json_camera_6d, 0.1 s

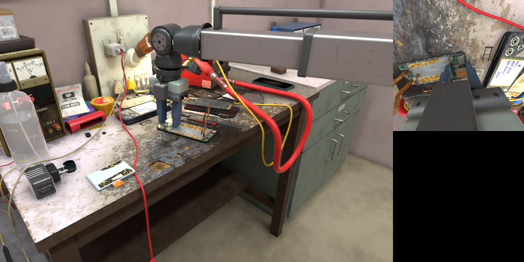R -76 -31 764, -3 87 50, -87 -27 42, 36. Camera 357, -1 -88 -48
{"arm": {"position": [-0.076, -0.031, 0.764], "rotation": [-0.497, 0.419, -0.760, -0.867, -0.272, 0.417], "gripper": 0.036}}

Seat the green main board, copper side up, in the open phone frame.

{"arm": {"position": [-0.076, -0.031, 0.763], "rotation": [-0.498, 0.418, -0.760, -0.867, -0.272, 0.418], "gripper": 0.051}}
